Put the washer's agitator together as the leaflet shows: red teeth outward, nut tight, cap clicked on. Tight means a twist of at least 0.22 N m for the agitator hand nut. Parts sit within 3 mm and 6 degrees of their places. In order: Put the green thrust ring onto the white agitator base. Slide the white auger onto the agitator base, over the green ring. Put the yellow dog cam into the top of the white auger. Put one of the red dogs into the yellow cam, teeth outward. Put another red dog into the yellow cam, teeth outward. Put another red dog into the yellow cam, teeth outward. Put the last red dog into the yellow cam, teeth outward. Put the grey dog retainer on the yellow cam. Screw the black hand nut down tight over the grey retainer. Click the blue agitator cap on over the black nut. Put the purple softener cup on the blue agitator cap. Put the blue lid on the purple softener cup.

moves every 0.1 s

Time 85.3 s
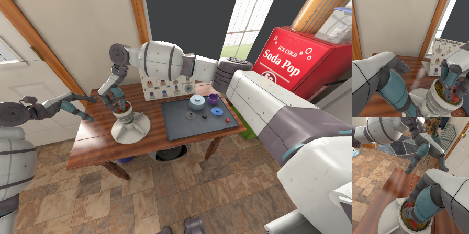C551 R426608354514596475402510480005t522540653i524575655m509556579e552561350 L394609352567571521530500405119t521514652i530370654m506370654e376625214 E483551

R504502501498500513500e522517496
R504502502500500510500
R502502502503500505500
R500500499509500503500
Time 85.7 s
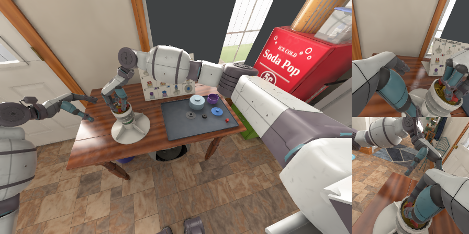C551 R427609354503597478402498480005t523540653i524575655m509556579e559565348 L394609352567571521530500405119t521514652i530370654m506370654e376625214 E483551

R501500496514500503500
R502500494516500503500
R502501494515500503500
R501502496509500502500e509494501
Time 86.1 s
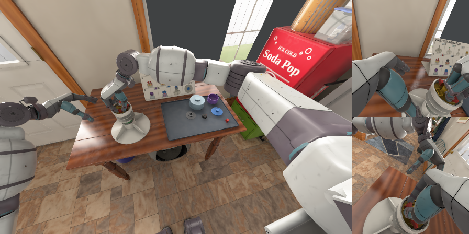C551 R427609353499600499402498480005t523540653i524575655m509556579e565563349 L394609352567571521530500405119t521514652i530370654m506370654e376625214 E483551

R500503498
R500502500
hold
Rt500514496
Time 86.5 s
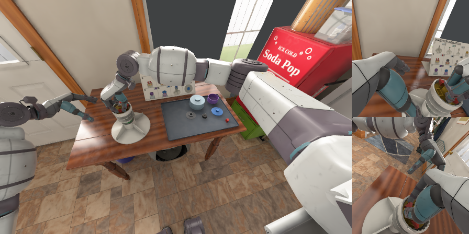C551 R428609353498600500402498480005t523540653i524575655m509556579e566562349 L394609352567571521530500405119t521514652i530370654m506370654e376625214 E483551

hold
Rt500511497i501490497
Rt500504499i500497499
Rt501500500i500501500
Rt500499500
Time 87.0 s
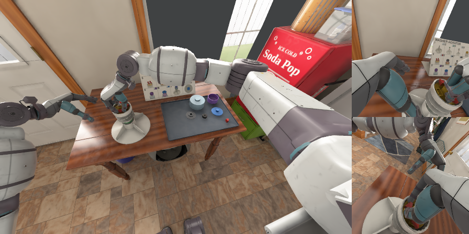C551 R428609353498600500402498480006t522539653i524576655m509556579e566562349 L394609352567571521530500405119t521514652i530370654m506370654e376625214 E483551

Rt500499500
Rt500499500i500501500
Rt500497500i499503500
Rt500497500
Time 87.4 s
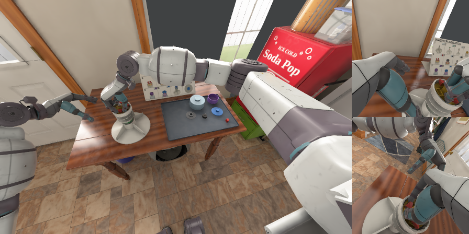C551 R428610353498600500402498480009t522537653i523578655m509556579e566562349 L394609352567571521530500405119t521514652i530370654m506370654e376625214 E483551

Ri500503500m500500501
Rm500499506
Ri500501500m500500507
Rt499500500m500500507
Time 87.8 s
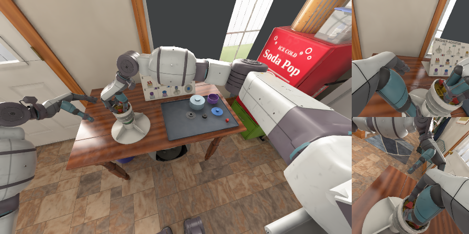C551 R428610353498600500402498480012t522535653i523581655m509555584e566562349 L394609352567571521530500405119t521514652i530370654m506370654e376625214 E483551

Rm500500503
Rm499500503
Rm499500503
R501498500
R505490501500499500500m500500503
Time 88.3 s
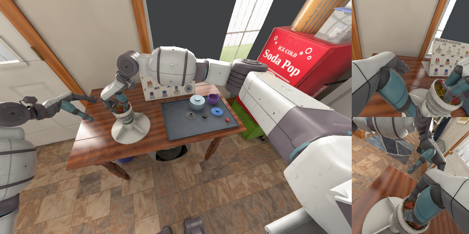C551 R428609353498600500402498480012t521535653i523581655m508555589e566562349 L394609352567571521530500405119t521514652i530370654m506370654e376625214 E483551

R512481502500497500500
R528483503500491500500m500500502
R545491504500486500500m500500502e533498496
R554500506499485500500e539502493
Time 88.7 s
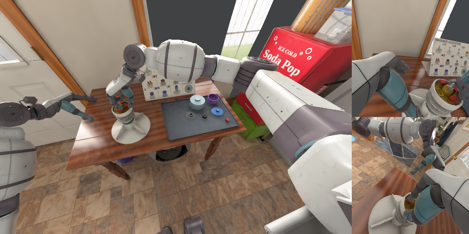C551 R436604354498600500404499471012t521535653i523581655m508555592e575560349 L394609352567571521530500405119t521514652i530370654m506370654e377625214 E483551

R556503507499484500500e539503491
R555507506499484499500e536505490
R554509506499484499500e534505490
R554510506499484499500e533504489
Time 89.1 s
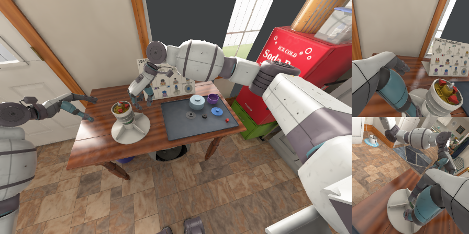C551 R462605357498600500415498447012t521535653i523581655m508555593e591562344 L394609352567571521530500405119t521514652i530370654m506370654e376625214 E483551

R555510506499484499500e532503488
R555509506499484499500e529501488
R555511506500484499500e528500488
R555511506500484499500e527499488
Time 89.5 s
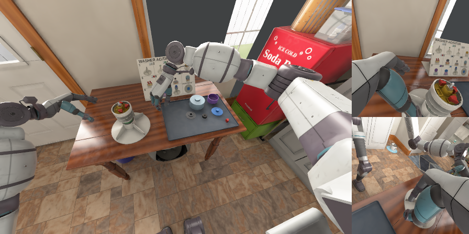C551 R486609360498600500430498429012t521535653i523581655m508555593e605562339 L394609352567571521530500405119t521514652i530370654m506370654e376625214 E483551

R555512505499484498500e525499488
R555512506499484498500e523499488
R554512506500484499500e522498488
R554513506500484499500e521498488
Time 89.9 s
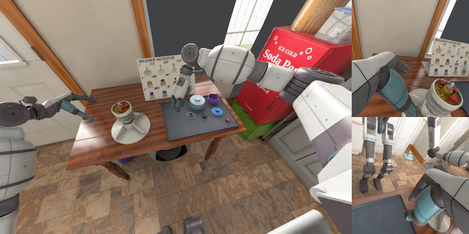C551 R509614362498600500448499415012t521535653i523581655m508555593e616562333 L394609352567571521530500405119t521514652i530370654m506370654e376625214 E483551

R555513505500484499500e520497488
R555514505499484498500e519497488
R554514506500484498500e518497488
R554514506500484499500e518497488
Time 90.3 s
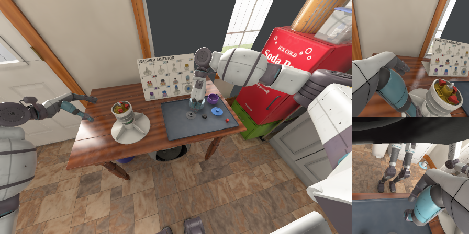C551 R532620365499600500469499405012t521535653i523581655m508555593e625561327 L394609352567571521530500405119t521514652i530370654m506370654e376625214 E483551

R554514506500484499500e518496487
R554515506500484499500e517497487
R554515506500484499500e517495487
R554517505500484498500
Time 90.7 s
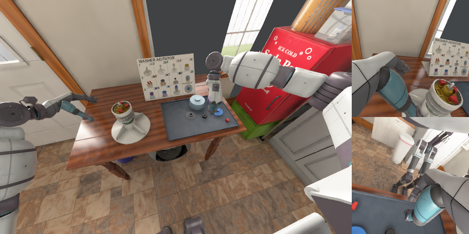C551 R555626367499600500492500400012t521535653i523581655m508555593e634559321 L394609352567571521530500405119t521514652i530370654m506370654e376625214 E483551

R553517506500484498500
R551520505500484499500
R546522505500485499500
R535521503501488499500
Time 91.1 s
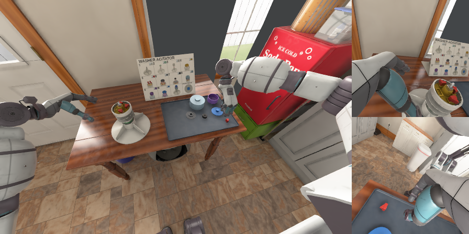C551 R577634370499600499515500401012t521535653i523581655m508555593e640559316 L394609352567571521530500405119t521514652i530370654m506370654e376625214 E483551

R522518502501492499500
R511510501
hold
hold
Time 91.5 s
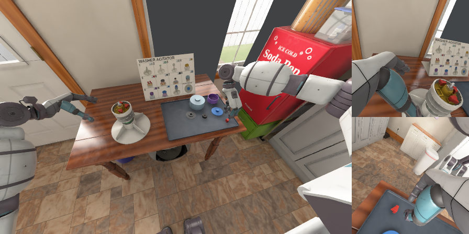C551 R583638370500600500522500402012t521535653i523581655m508555593e641559314 L394609352567571521530500405119t521514652i530370654m506370654e376625214 E483551

hold
R505509501
R510518503e499501501
R512523503500499500500
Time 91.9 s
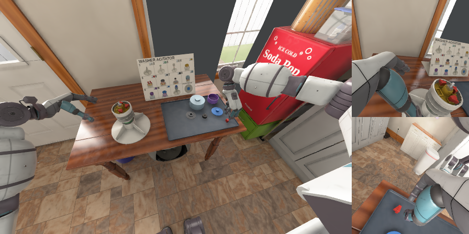C551 R585642371500600500522500402012t521535653i523581655m508555593e641560314 L394609352567571521530500405119t521514652i530370654m506370654e376625214 E483551

R511521503
R507519501
R503515501
R500513500
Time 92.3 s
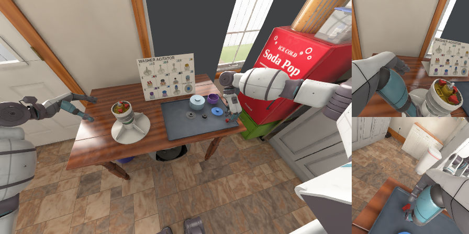C551 R588650372500600500523500403012t521535653i523581655m508555593e640562314 L394609352567571521530500405119t521514652i530370654m506370654e376625214 E483551

R500511500
R500506500
hold
hold
Rt500502500i500498500
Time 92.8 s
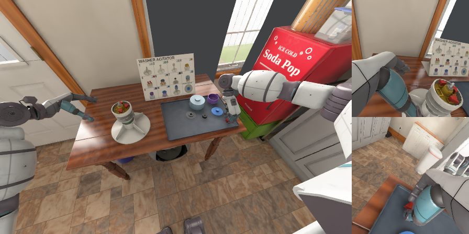C551 R588653372500600500523500403012t521535653i523581655m508555593e640563314 L394609352567571521530500405119t521514652i530370654m506370654e376625214 E483551

Rt500505500i500495500
hold
Rt500504500i501495500
Rt500501500i500498500
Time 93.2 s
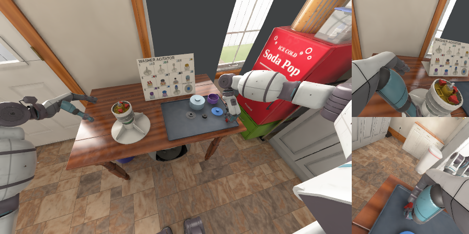C551 R588653372500600500523500403007t521539653i523577655m508555593e640563314 L394609352567571521530500405119t521514652i530370654m506370654e376625214 E483551

Rt500505498i501494498m500500498
Rt501511497i502489497m500499496
Rt501514496i502487496
Rm500500496
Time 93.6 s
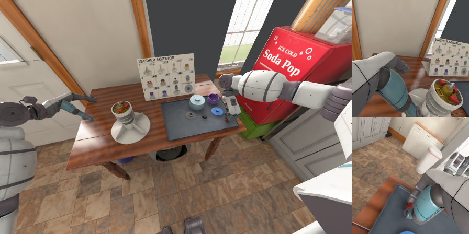C551 R588653372500600500523500403005t521540653i524575655m508554590e640563314 L394609352567571521530500405119t521514652i530370654m506370654e376625214 E483551

Rt502514496i502486496m500500496
Rm500500496
Rm500500496
hold
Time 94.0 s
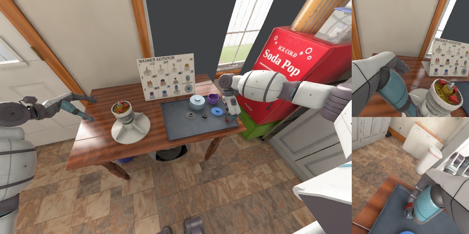C551 R588653372500600500523500403004t521540653i524575655m509554585e640563314 L394609352567571521530500405119t521514652i530370654m506370654e376625214 E483551

R500499500m500500496
R497491500500502499500
R492482500500505499500m500500497
R480475499500513500500m500501497
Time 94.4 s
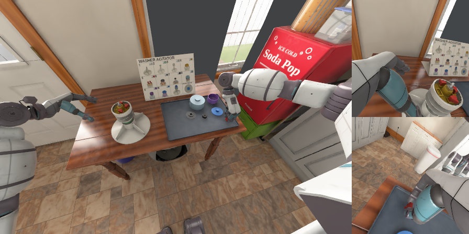C551 R586649372501600500520500402004t521540653i524575655m509554581e640562314 L394609352567571521530500405119t521514652i530370654m506370654e376625214 E483551

R468472497500520500500
R459470497500524499500e496493506
R455471497500526499500
R452472497500526500500
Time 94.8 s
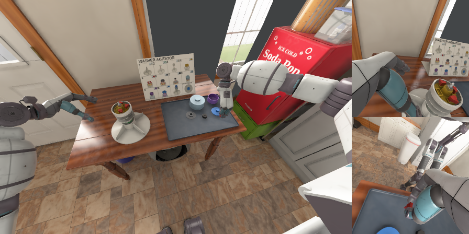C551 R570637370502600501486501401005t521540653i524575655m509555579e639560316 L394609352567571521530500405119t521514652i530370654m506370654e376625214 E483551

R452474496500526500500
R451474496500527500500
R451475496500527500500e497496504
R450476496500527501500e496495505
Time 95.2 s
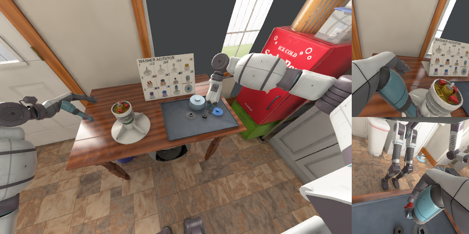C551 R552627369504600500454502411005t521540653i524575655m509555579e636559319 L394609352567571521530500405119t521514652i530370654m506370654e376625214 E483551

R450476497500527501500e496496505
R450477497500526500500e495497505
R450477496500526500500e494497506
R449478496500527501500e494497506
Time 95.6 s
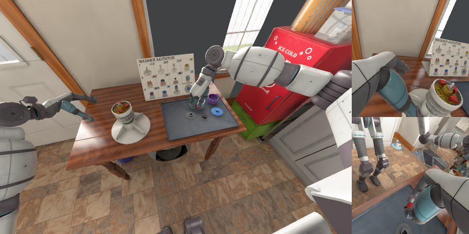C551 R529616367505600499421503439005t521540653i524575655m509555579e634558322 L394609352567571521530500405119t521514652i530370654m506370654e376625214 E483551

R449479496500527501500e492497508
R449478496500526500500
R449479496500526500500
R448481496501527501500t504514496
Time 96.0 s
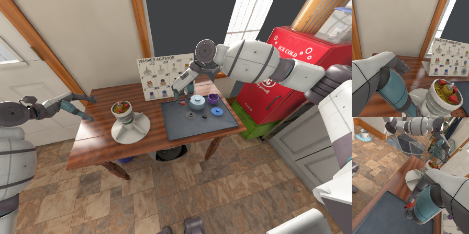C551 R507606365505600496404504474005t521540653i524575655m509555579e628556326 L394609352567571521530500405119t521514652i530370654m506370654e376625214 E483551

R449481497501527501500e482493514
R448482496500526501500e477491517
R448482496500526501500
R447484496501527500500
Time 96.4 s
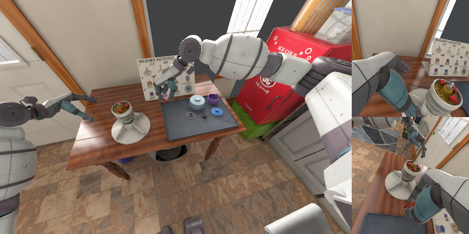C551 R485599363503600494401504513005t523540653i524575655m509555579e618553334 L394610352567571521530500405119t521514652i530370654m506370654e376625214 E483551

R447484496501527500500
R446485496501527500500e457493523
R446487496500526500500e451492523
R446489496501526501500t501514496e446494521
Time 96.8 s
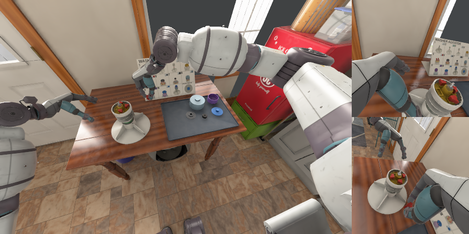C551 R463592361501600492413505550005t523540653i524575655m509555579e599550343 L394609352567571521530500405119t521514652i530370654m506370654e376625214 E483551

R445490496501527501500e441495519
R445494495501527500500e436497517
R445498496501526500500e432498513
R446507496501527500500e430501509
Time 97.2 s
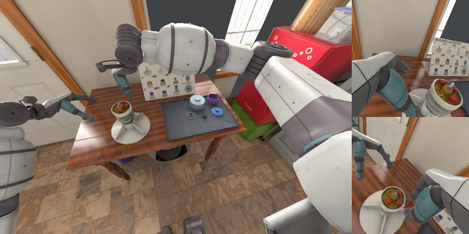C551 R439589359497600491439505579005t522540653i524575655m509555579e573549350 L394609352567571521530500405119t521514652i530370654m506370654e376625214 E483551

R449515496501527500500
R459528496501526500500
R470535497501524500500
R483534498501517500500e470517495
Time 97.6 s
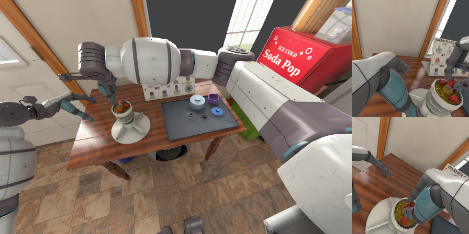C551 R422599358494600492473506596005t522540653i524575655m509555579e548554351 L394609352567571521530500405119t521514652i530370654m506370654e377625214 E483551

R493525499501509500500e486511497
R499513500
hold
hold
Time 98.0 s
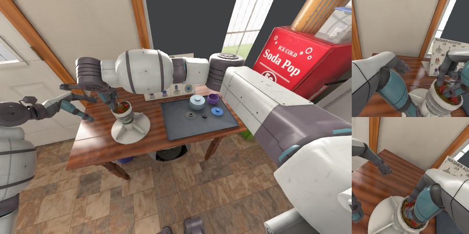C551 R420606357493600493480505598005t522540653i524575655m509555579e544557350 L394609352567571521530500405119t521514652i530370654m506370654e376625214 E483551

hold
R501501502498500505500
R502501503496501511500
R504503504493501513500
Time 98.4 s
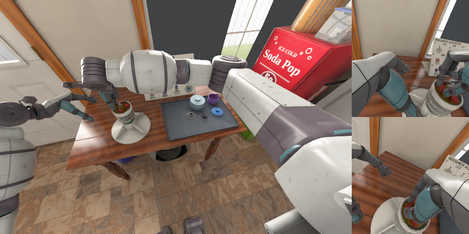C551 R420606358486599491480506598005t522540653i524575655m509555579e549560350 L394609352567571521530500405119t521514652i530370654m506370654e377625214 E483551

R504503504492501511500
R502505502494501507500
R500505500
R499504500
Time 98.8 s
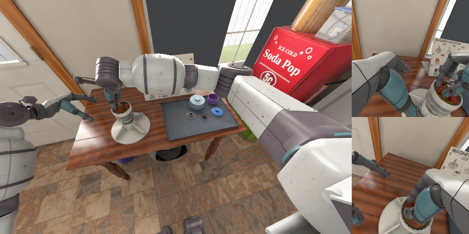C551 R420607358475595483480512597005t522540653i524575655m509555579e555566348 L394609352567571521530500405119t521514652i530370654m506370654e376625214 E483551

R499502502
R500502503501500500500
R500503503503500500500
R500503500508500501500e503498500
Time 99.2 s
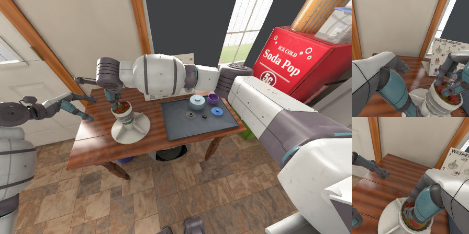C551 R420608359475596485480510597005t522540653i524574655m509555578e555566348 L394609352567571521530500405119t521514652i530370654m506370654e376625214 E483551

R501503497512500502500
R502503498510500500500
R502503500505500496500
R498502500503500491500
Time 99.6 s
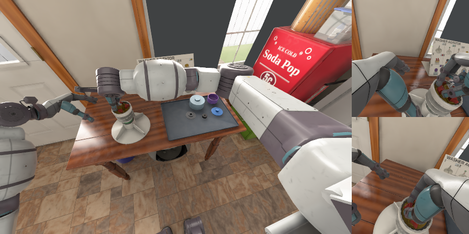C551 R421608359474596496480498598005t522539653i524574655m509555578e555565349 L394609352567571521530500405119t521514652i530370654m506370654e376625214 E483551

R495501500503500486500
R494501499504500483500e465479503
R494501499504500484500e466480501
R496502499502500490500e479489500
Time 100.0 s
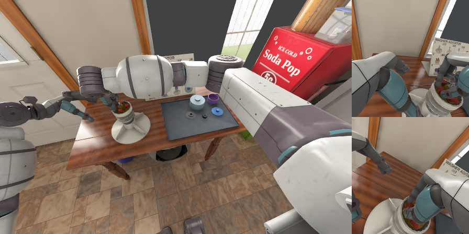C551 R420609358496600502480497598005t523539653i524574655m509555578e543558349 L394609352567571521530500405119t521514652i530370654m506370654e377625214 E483551

R499503500
hold
hold
hold
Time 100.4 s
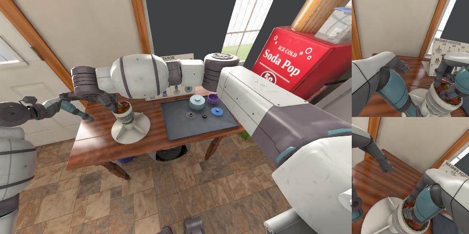C551 R419609358499600502480498598005t523539653i524574655m509555578e540557349 L394609352567571521530500405119t521514652i530370654m506370654e376625214 E483551

R500502500
Rt500510498i501490497
Rt500503499i500497499
Rt500499500i500501500
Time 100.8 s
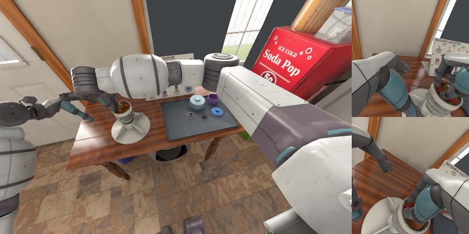C551 R419609358499600502480498598006t523539653i524575655m509555578e540557349 L394609352567571521530500405119t521514652i530370654m506370654e376625214 E483551

hold
Rt500499500i500501500
hold
Rt500497500i500503500
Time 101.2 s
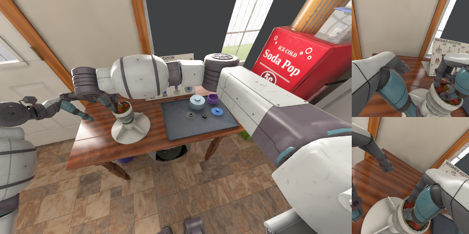C551 R419609358499600502480498598009t522537653i524576655m509555578e540557349 L394609352567571521530500405119t521514652i530370654m506370654e376625214 E483551

Rt501496500i500504500
Rt500497500m500500501
Rt500499500i499503500m500499505
hold
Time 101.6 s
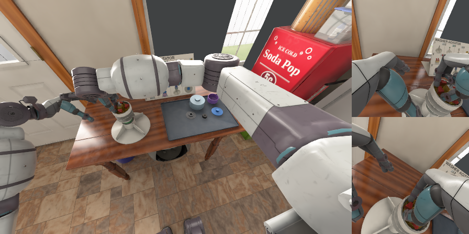C551 R419609358499600502480498598013t523534653i523580655m509554581e540557349 L394609352567571521530500405119t521514652i530370654m506370654e376625214 E483551

Ri499502500m500500503
R500498500t500501500m500500501
R500492500
R500485500
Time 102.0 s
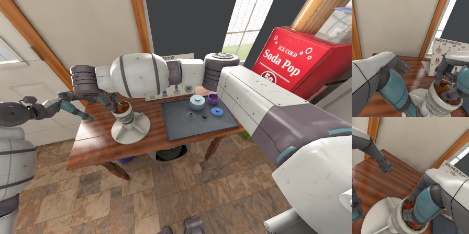C551 R419607358499600502480498598013t523535653i523582655m509554583e540557349 L394609352567571521530500405119t521514652i530370654m506370654e376625214 E483551

R500482500t499501500m500500503
R500485500i500499500m500501505
R500492500t499500500m500501505
Rm500501504
